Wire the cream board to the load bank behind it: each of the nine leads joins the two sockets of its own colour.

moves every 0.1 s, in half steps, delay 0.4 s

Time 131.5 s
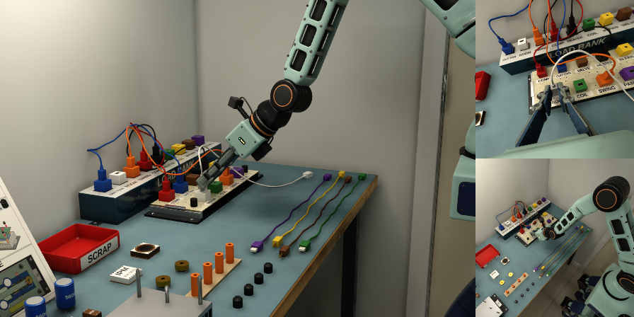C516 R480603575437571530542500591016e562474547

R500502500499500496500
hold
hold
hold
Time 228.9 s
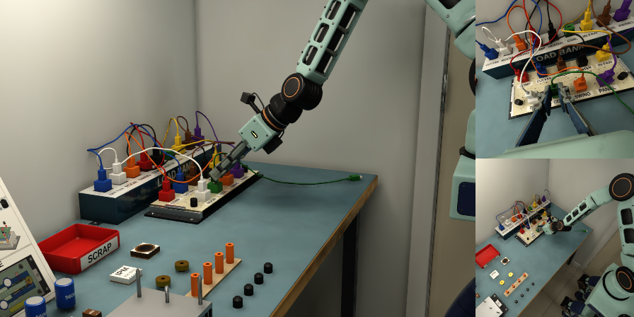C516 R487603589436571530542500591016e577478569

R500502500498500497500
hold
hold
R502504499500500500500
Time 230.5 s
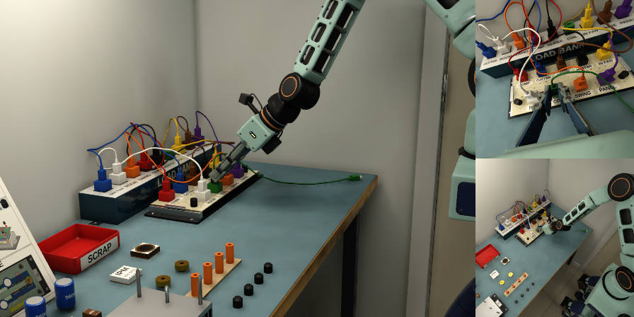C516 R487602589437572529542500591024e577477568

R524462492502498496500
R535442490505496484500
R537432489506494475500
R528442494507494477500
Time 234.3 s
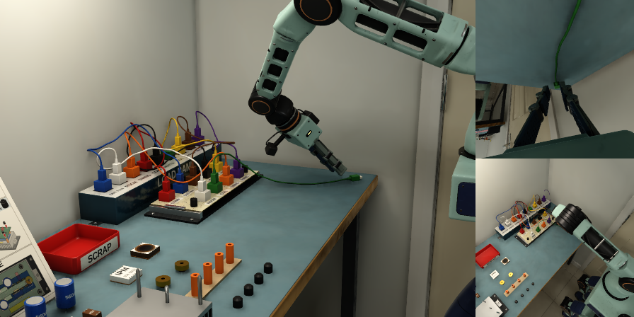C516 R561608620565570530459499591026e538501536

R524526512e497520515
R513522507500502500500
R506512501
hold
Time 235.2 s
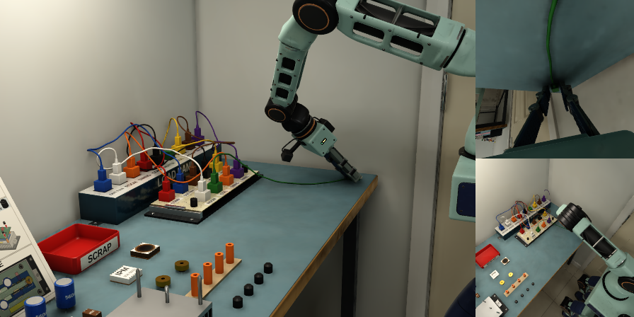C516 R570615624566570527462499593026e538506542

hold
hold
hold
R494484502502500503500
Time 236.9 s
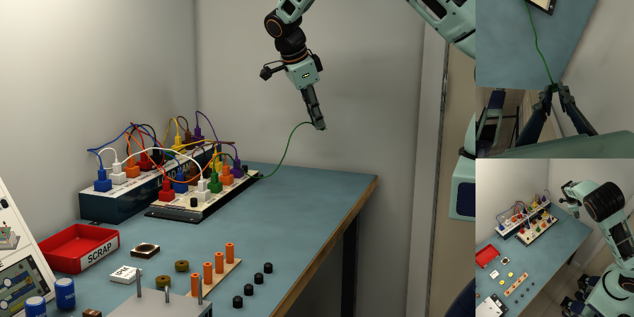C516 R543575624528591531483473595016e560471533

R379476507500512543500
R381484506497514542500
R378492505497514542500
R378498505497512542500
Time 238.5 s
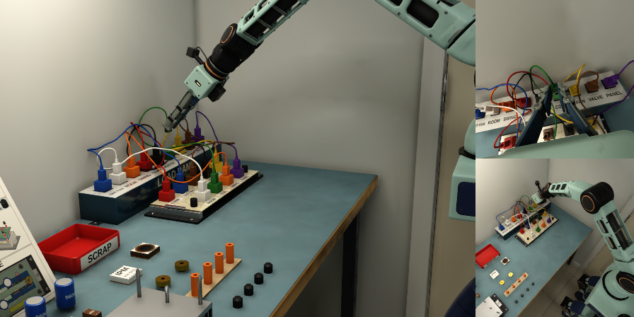C516 R455583628437572530542499591016e557488559

hold
hold
hold
R500502500
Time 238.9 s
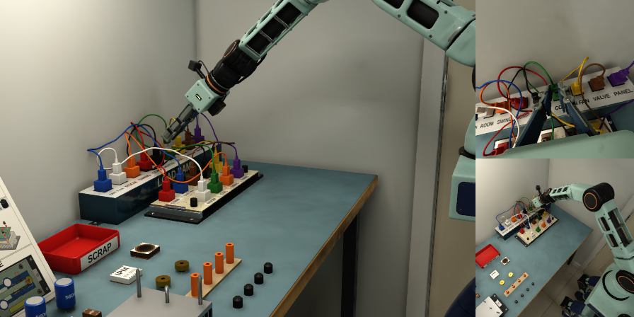C516 R455588628436571530542500591016e558490562

R500506500
R500510500
R500512500
R500510500
R501510502
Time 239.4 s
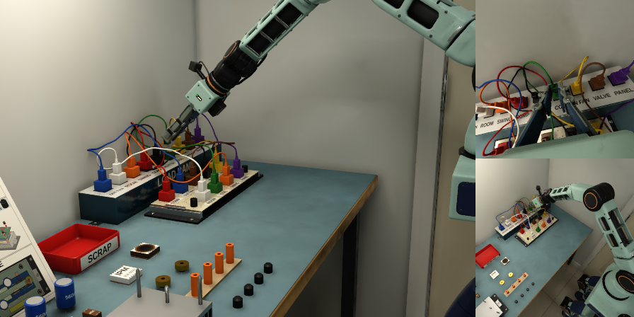C516 R455588628436571530542500591016e558490562

R503512500499500498500
R502514499
R502518499499500496500
R503522498
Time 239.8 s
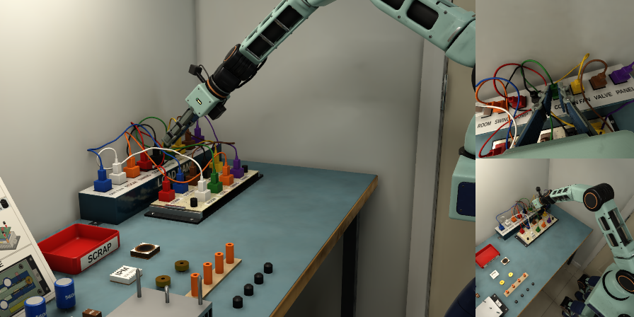C516 R455591628436571530542500591016e558491564

R503524498
R506528498496500495500
R506532498
R506536498497500492500
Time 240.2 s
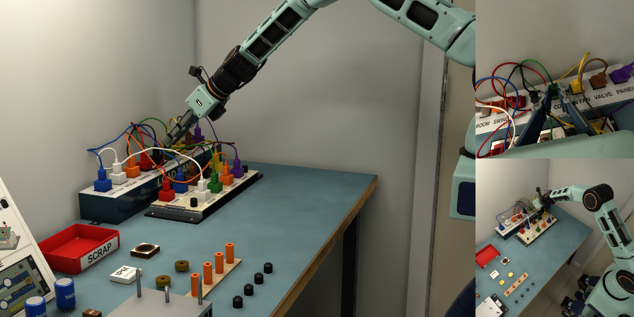C516 R455591628436571530542500591016e557492564

R508534497497500492500
R508538497
R508544497495500491500
R497504502500500500500
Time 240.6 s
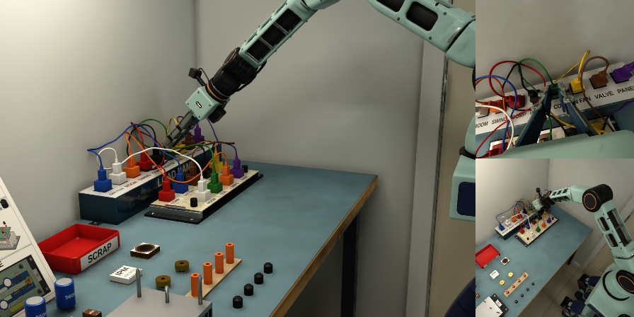C516 R455592628436571530542500591016e557492564

hold
hold
hold
hold
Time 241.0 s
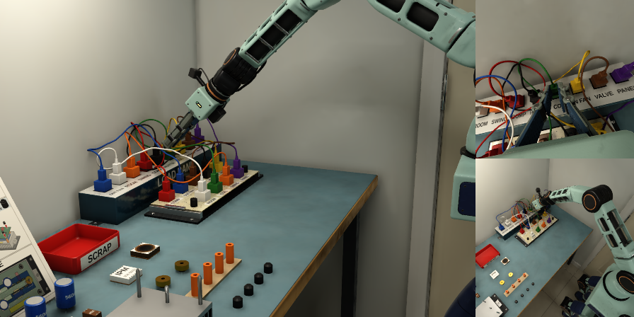C516 R455592628436571530542500591016e558492565

hold
hold
R497500502
R495496504501500502500
hold
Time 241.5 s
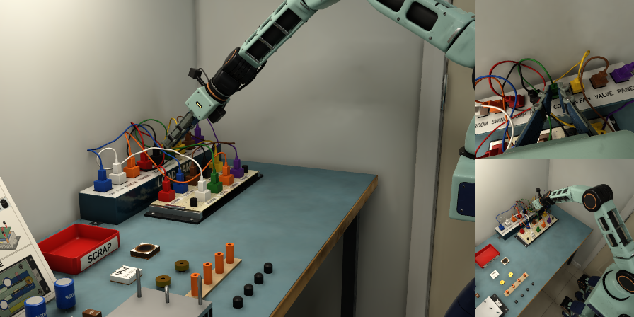C516 R455592628436571530542500591016e557492564

hold
R500500500500500500500
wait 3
R500500500500500500510
hold
hold
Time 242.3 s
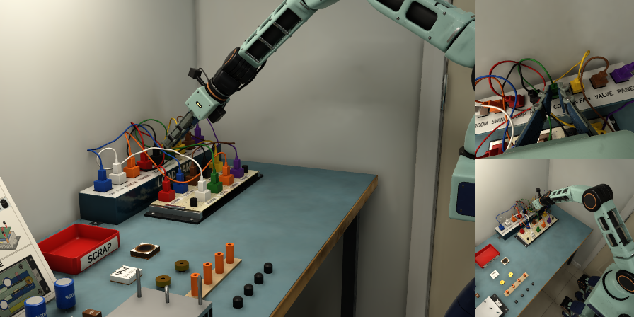C516 R455592628436571530542500591016e557492564

hold
hold
R506486498501500502500
R514466495
R524436489
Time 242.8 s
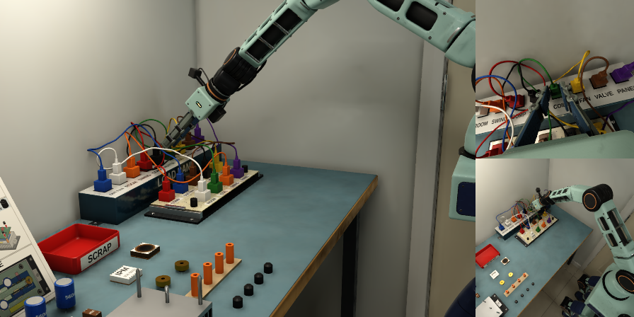C516 R455592628436571530542500591026e557492564

R531418484499500498540
R534404482499500498540
R535402476498500497540
R552422460499500496534
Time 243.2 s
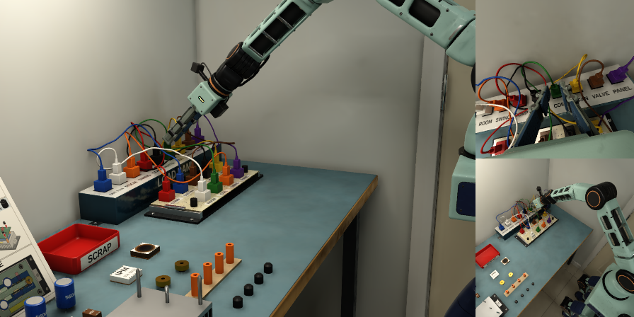C516 R459582626436570530542500591026e561486562

R575452440
R590476431498498497500
R594488428
R589496429498500497500
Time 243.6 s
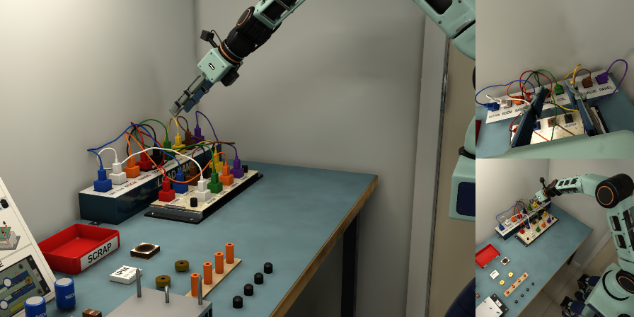C516 R467565621437572530542500591062e569471550

R584500433499500496500e566462462
R570504444499498496500e553472467
R554506459
R530508480
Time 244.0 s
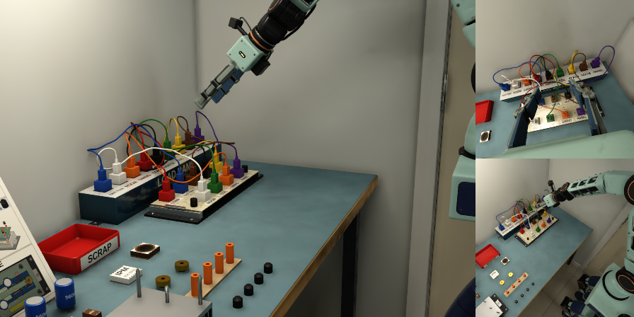C516 R486561605437572529542500591070e587458544

R511506491
hold
R500502500499500498500
hold
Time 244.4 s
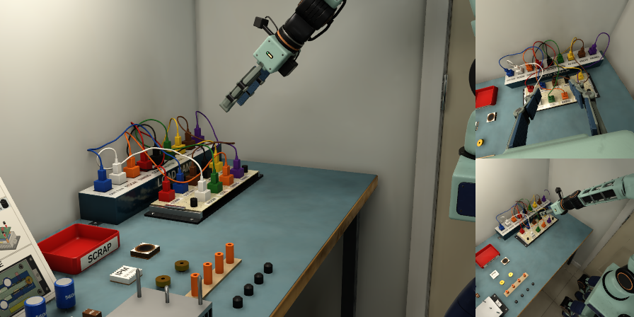C516 R498561596438573529541499591070e597453539

hold
hold
hold
hold
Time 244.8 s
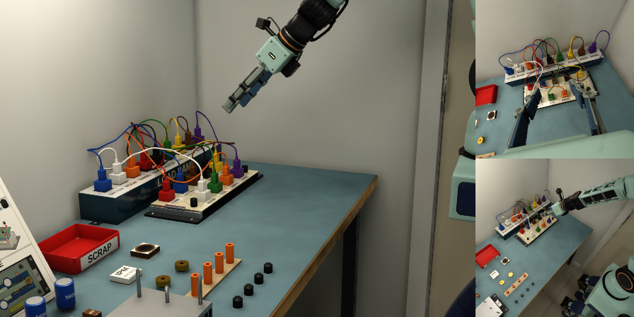C516 R498562596439574528541499591070e596453538

hold
hold
hold
hold
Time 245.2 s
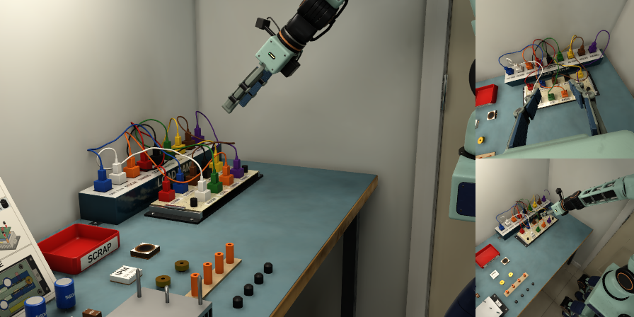C516 R498562596439574528541499591070e596453538

hold
hold
hold
hold
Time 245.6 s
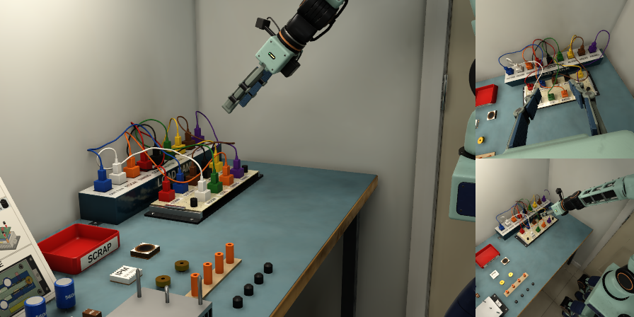C516 R498562596439574528541499591070e596453538

done
